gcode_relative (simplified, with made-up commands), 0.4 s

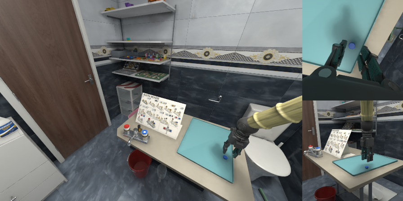R 535 -514 84, 1 0 -100, -52 -85 -1, 43. Base. Camera 141 -2 704, 86 0 -51, 0 -100 0

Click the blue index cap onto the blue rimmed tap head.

G91 G1 X-0.4 Y-0.3 Z-3.2
